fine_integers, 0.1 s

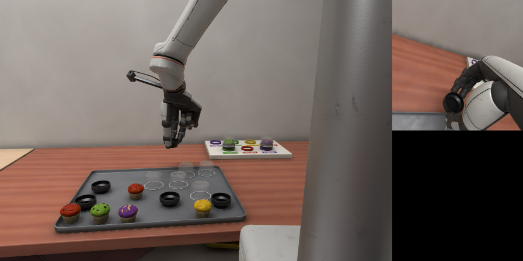R 641 347 916, 8 11 -99, 96 -27 5, 44, tips 21 33 176, 34 99 178, 9 98 177, -14 60 82, -31 59 74. Base. Camera -215 249 1143, 97 2 -22, 3 -100 0
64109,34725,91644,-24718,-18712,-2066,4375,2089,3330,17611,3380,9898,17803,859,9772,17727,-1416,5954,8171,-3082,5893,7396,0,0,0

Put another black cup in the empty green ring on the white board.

68463,31338,91716,-24793,-18709,-2190,2907,2136,3965,17521,3374,9471,17747,858,9678,17736,-1426,6020,8149,-3034,5889,7380,-4,6,-1
